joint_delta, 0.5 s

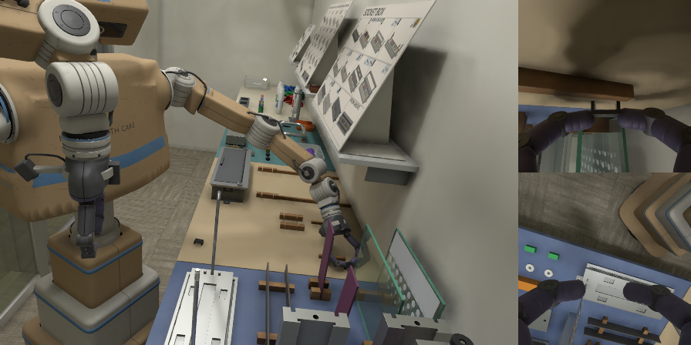R joints 142 30 -117 115 -73 38 35, 345 -238 281, 0 -1 -100, -71 70 -1, 33, tips 0 -25 130, 0 24 131. L joints 65 37 -86 40 -23 22 -26, 633 344 12, 63 -44 -64, 57 82 0, 19, tips 0 19 129, 0 -17 130. Torso joints 473. Base. Camera 757 -518 627, -42 81 -40, 85 51 12

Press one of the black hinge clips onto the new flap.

R499500500502501498501500t500500500i500500500 L516697540907413255687486t500492496i500513493 T501 B500500500
